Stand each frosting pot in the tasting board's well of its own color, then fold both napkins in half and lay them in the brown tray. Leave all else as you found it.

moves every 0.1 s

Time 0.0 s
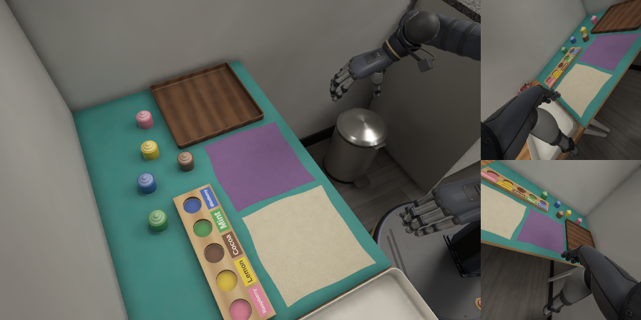C555 R580663423500600500400500492096t515488623i521606624m504606625r487607622l472604602e636652489 L598652327500600500600500508096t515512623i521394624m504394625r487393622l472396602e642623252

hold
B500500495
B500500483
B500500466
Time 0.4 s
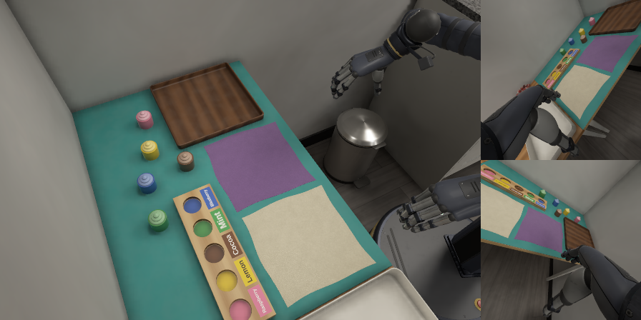C555 R581663426500600500400500495096t515488623i521606624m504606625r487607622l472604602e638652490 L596652330500600500600500505096t515512623i521394624m504394625r487393622l472396602e640623253

R501500502 L500500502 B500500450
R501500503 L500500503 B500500438
B500500432
B500500430
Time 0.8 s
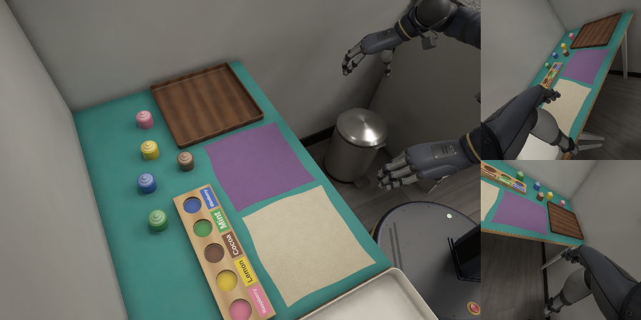C555 R594663449500600500401500513096t515488623i521606624m504606625r487607622l472604602e660652501 L591652352500600500599500487096t515512623i521394624m504394625r487393622l472396602e620623267

B500500433
B500500440
B500500452
B500500467
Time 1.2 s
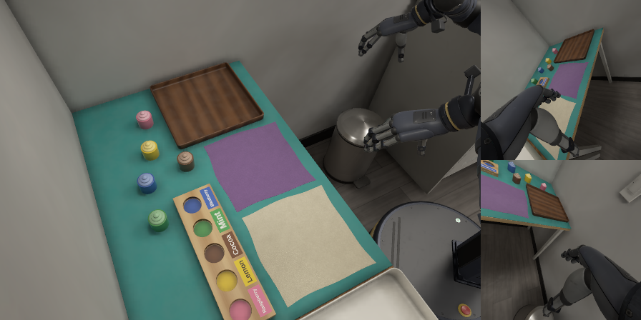C555 R609663468500600500405500530096t515488623i521606624m504606625r487607622l472604602e684652507 L589652372500600500596500470096t515512623i521394624m504394625r487393622l472396602e603623285

B500500484
R499500498 L500500497 B504500496
B513500501
B526500501
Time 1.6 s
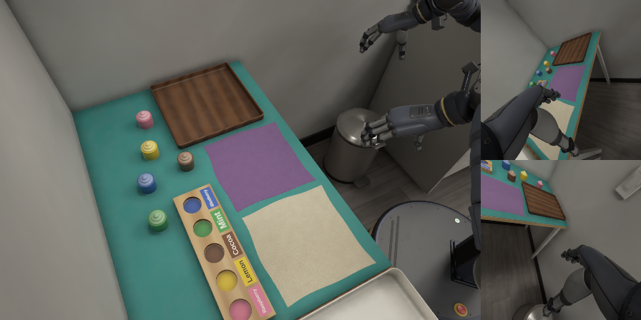C555 R607662469499600500405499531096t515488623i521606624m504606625r487607622l472604602e686652509 L587652374500600500595500469096t515512623i521394624m504394625r487393622l472396602e599623288

B538500500
B549500500
L497501501 B557500499
B562500499
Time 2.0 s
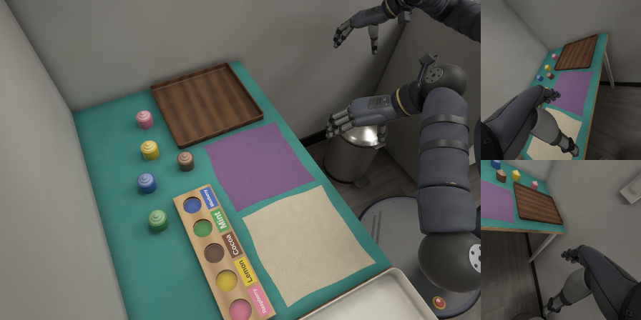C555 R586663477500600500405500531096t515488623i521606624m504606625r487607622l472604602e667652515 L565652381500600500595500469096t515512623i521394624m504394625r487393622l472396602e580623294

R499500500 B565500499
B565500499
B564500499
B559500499
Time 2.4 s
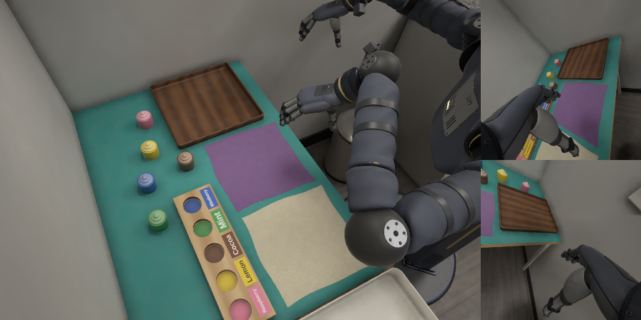C555 R560663486500600500405500532096t515488623i521606624m504606625r487607622l472604602e641652523 L539652390500600500595500468096t515512623i521394624m504394625r487393622l472396602e554623303

B552500499
B543500500
B533500500
B521500500
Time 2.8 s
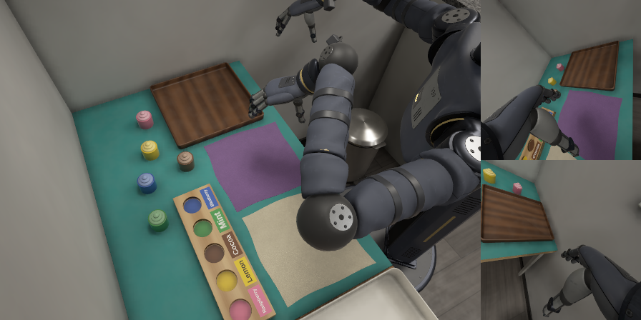C555 R543663491500600500405500532096t515488623i521606624m504606625r487607622l472604602e623652530 L522652396500600500595500468096t515512623i521394624m504394625r487393622l472396602e535623309

hold
B502500506
B500500516
B500500528
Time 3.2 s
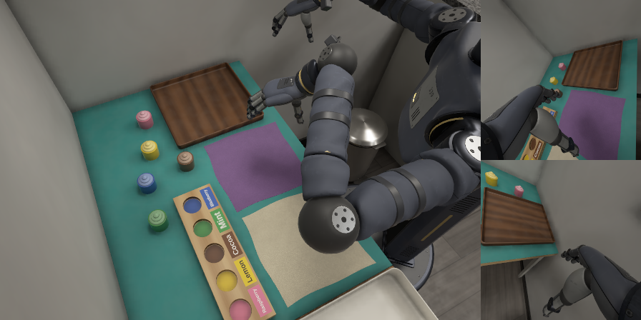C555 R541663489500600500404500529096t515488623i521606624m504606625r487607622l472604602e618652530 L522652393500600500596500471096t515512623i521394624m504394625r487393622l472396602e535623308

R497501499 B499500539
R498500498 B500500549
L501500498 B500500557
B500500565
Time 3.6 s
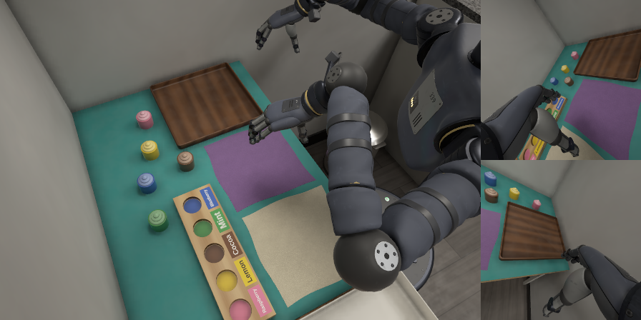C555 R527663472500600500401500514096t515488623i521606624m504606625r487607622l472604602e600652525 L523652375500600500599500486096t515512623i521394624m504394625r487393622l472396602e547623294

R500500499 L500500499 B500500571
B500500576
B500500578
B500500580
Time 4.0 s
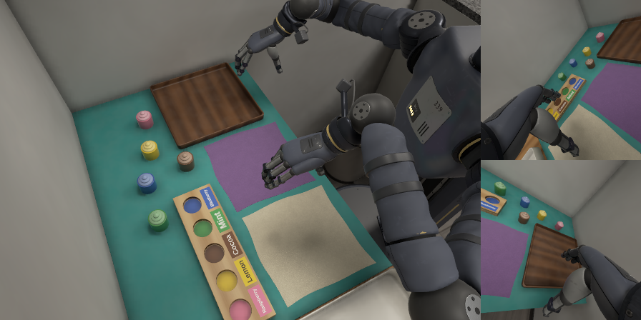C555 R512663444500600500400500492096t515488623i521606624m504606625r487607622l472604602e572652513 L531652348500600500600500508096t515512623i521394624m504394625r487393622l472396602e572623276

B500500580
B500500578
B500500574
B500500569
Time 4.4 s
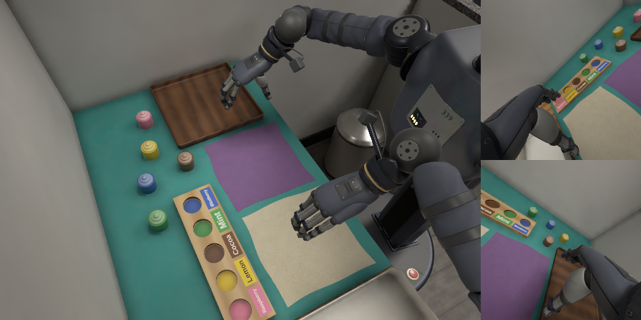C555 R504663413500600500405500469096t515488623i521606624m504606625r487607622l472604602e546652494 L544652324500600500595500531096t515512623i521394624m504394625r487393622l472396602e601623263

B500500562
B500500554
B500500544
R500500501 B500500534
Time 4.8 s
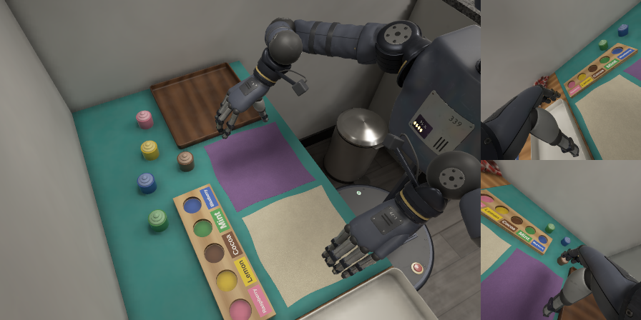C555 R503663392500600500411500455096t515488623i521606624m504606625r487607622l472604602e531652477 L556652310500600500589500545096t515512623i521394624m504394625r487393622l472396602e623623258

B500500523
L499500501 B500500512
R500500502 L499500502
hold
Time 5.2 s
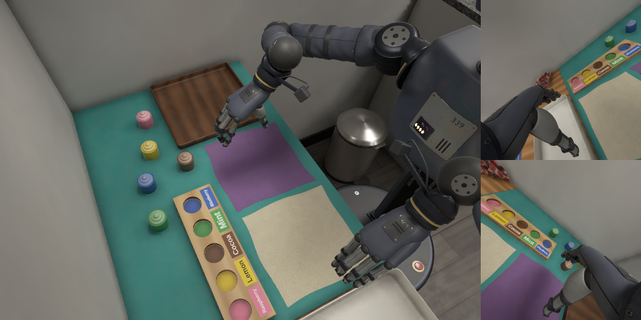C555 R503663388500600500412500452096t515488623i521606624m504606625r487607622l472604602e527652472 L558652308500600500588500548096t515512623i521394624m504394625r487393622l472396602e629623258

hold
hold
hold
R489504501500504500500r500497500l500498501
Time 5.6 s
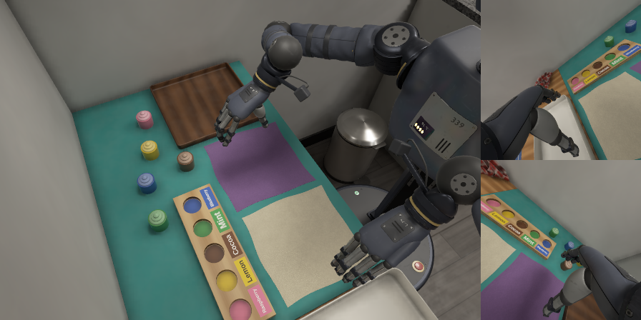C555 R502663389500600500412500453096t515488623i521606624m504606625r487607622l472604602e528652472 L558652308500600500588500548096t515512623i521394624m504394625r487393622l472396602e628623258

R476509502500507500500t500508502i500496501m500498500r500494500l500496502
R464513502500511500500t500503501i500497501m500497500r500497500l500498501
R456515502500513500500t500507501i500493501m500491500r500492500l500496502
R453516502500514500500t500505500i500494500m500488500r500495500l500495503
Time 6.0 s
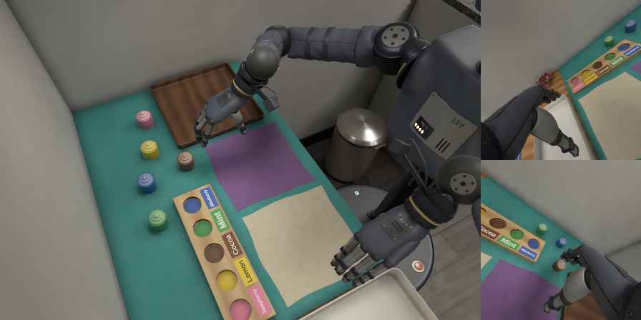C555 R486669390501600500405501468091t515494625i521600626m504600625r488599622l472600604e527654470 L558652308500600500588500548096t515512623i521394624m504394625r487393622l472396602e628623258

R453517503500514501500t500509500i500491500m500488500r500492500
R453516503500515501500t500509500i500492500m500495500l500495502
R454518503500514501500t500509501i500495501r500494500l501495502
R459523502500512501500t500501500i500498500m500497500r500497500l500499500
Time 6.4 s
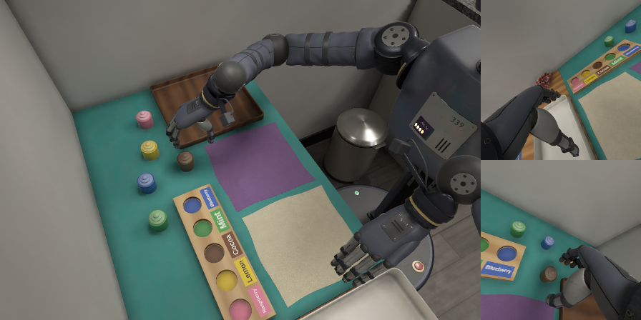C555 R467676391500600500401500488072t515505625i521591626m504593625r488592622l472594607e525656463 L558652308500600500588500548096t515512623i521394624m504394625r487393622l472396602e628623258

R467529502500510501500t500503500i500497500m500495500r500495500l500494502
R481528501500507501500t500501499i500498499r500495500l500494502
R492522501i500497500m500495500r500495500
R498512500t500503500i500496500m500496500r500496500
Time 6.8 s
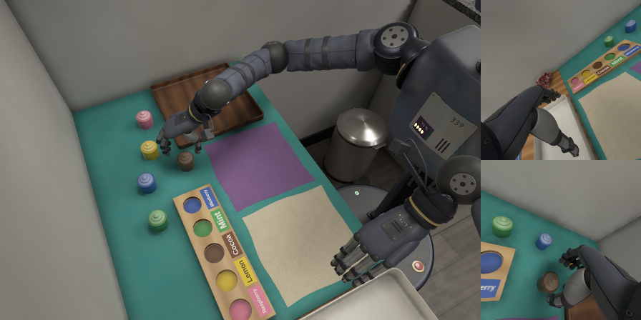C555 R459686391500600500400500496067t515506624i521588625m504587625r488587622l472588609e525660459 L558652308500600500588500548096t515512623i521394624m504394625r487393622l472396602e628623258

R500504500t500505500i500497500m500498500l500499500
Rt500516500i500492500m500496500
Rt500504500i500498500m500498500
Rt500498500m500499500
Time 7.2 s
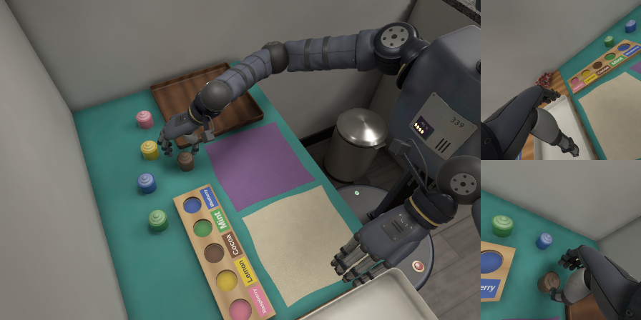C555 R459687391500600500400500496052t515516625i521582626m504583625r488585622l472587609e525661459 L558652308500600500588500548096t515512623i521394624m504394625r487393622l472396602e628623258

Rm500501500
hold
Ri500501500m500501500
R500502500
R500509501e501500503
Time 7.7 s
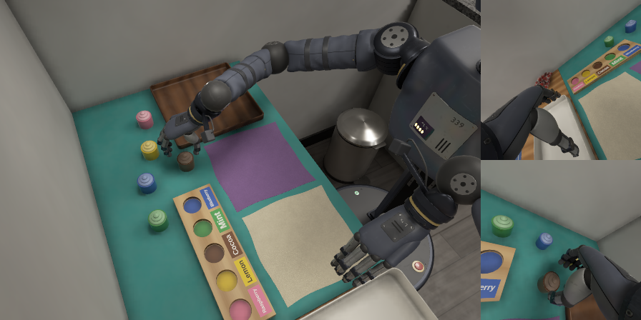C555 R459688391500600500400500496059t515510625i521584626m504584625r488585622l472587609e525661459 L558652308500600500588500548096t515512623i521394624m504394625r487393622l472396602e628623258

R500517502
R499520502
R499521501
R500518500
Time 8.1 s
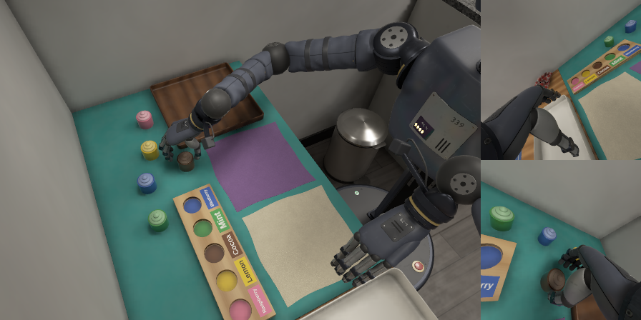C555 R459695392500600500400500496060t515510625i521584626m504584625r488585622l472587609e526663461 L558652308500600500588500548096t515512623i521394624m504394625r487393622l472396602e628623258

R501515500
R500508500
R500503500
hold
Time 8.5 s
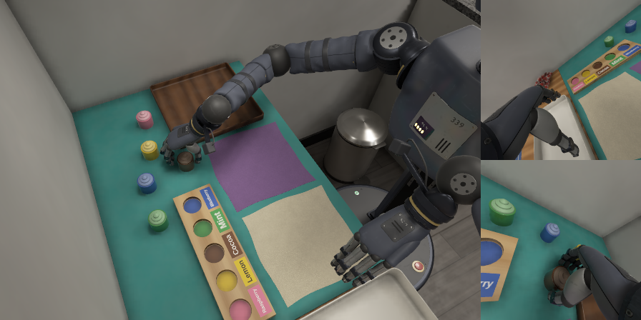C555 R459700392500600500400500496060t515510625i521584626m504584625r488585622l472587609e527665461 L558652308500600500588500548096t515512623i521394624m504394625r487393622l472396602e628623258

Rt500504500i500496500m500496500r500496500l500496500
Rt500512500i500489500m500488500r500488500l500488500
Ri500488500m500488500r500488500
Rt500502500i500492500m500492500r500492500l500494500
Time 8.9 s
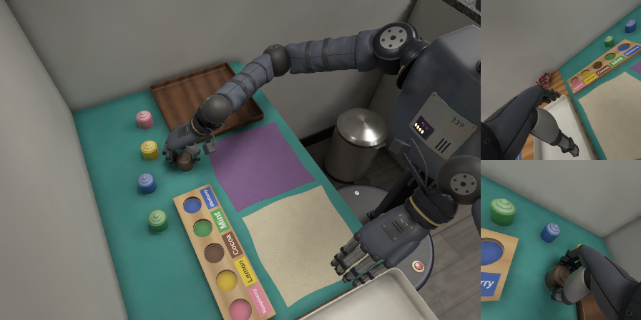C555 R459700392500600500400500496043t515517625i521575626m504575626r488574622l472576609e527665461 L558652308500600500588500548096t515512623i521394624m504394625r487393622l472396602e628623258

Rt500501499i500502499m500503499r500499500
Rt500506498i500501499l500501500
Rt501511498i500500499m500503499
Rt501508499i500497500
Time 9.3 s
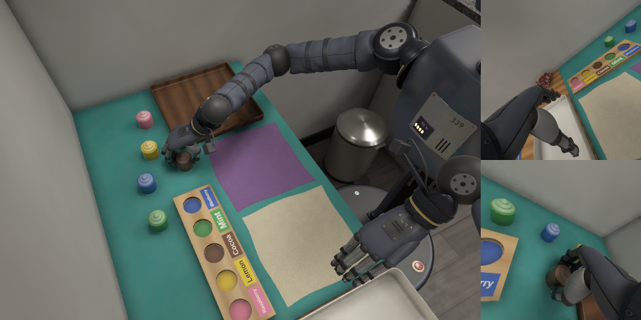C555 R459700392500600500400500496044t515519624i521577625m504578625r488574622l472576609e527665461 L558652308500600500588500548096t515512623i521394624m504394625r487393622l472396602e628623258

Rt501508499i500492499m500495500r500497500l500497500
hold
Rt500508499i500491499m500495500l500497500
R500497500t500510499r500498500l500498500
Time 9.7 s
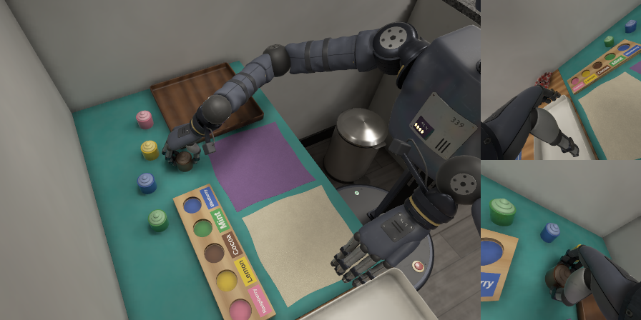C555 R459700392500600500400500496042t515519624i521576625m504576625r488571622l472573609e527665461 L558652308500600500588500548096t515512623i521394624m504394625r487393622l472396602e628623258

R500486500
R501474498i499494499
R504465489500499500500
R509464477500496500500
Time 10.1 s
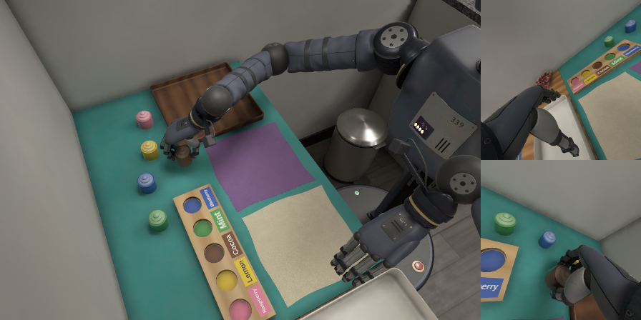C555 R460688389500600500400500495042t515519624i521576625m504576625r488570622l472573609e525662459 L558652308500600500588500548096t515512623i521394624m504394625r487393622l472396602e628623258

R513476464500493500500
R516491455500492500500e492497472
R518499451500491500500e493499469
R518500450500491500500e495500467
